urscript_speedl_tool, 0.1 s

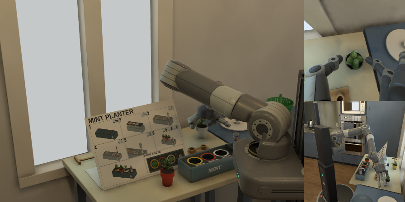R 232 987 2156, -17 81 56, 96 0 29, 67, tips 0 -47 176, 30 124 157, 0 44 178, -30 125 157. Base. Camera 1060, 0 37 93, 100 1 0

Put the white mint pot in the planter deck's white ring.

speedl(in_tool([-0.006, 0.000, 0.009, 0.00, 0.00, 0.00]), a=5)
rq_move(156)
set_thumb([0.000, 0.016, 0.000])
set_index([0.000, 0.000, 0.000])
set_middle([0.000, -0.018, 0.000])
set_ring([0.000, 0.000, 0.000])
set_base([0.000, 0.000, 0.00])
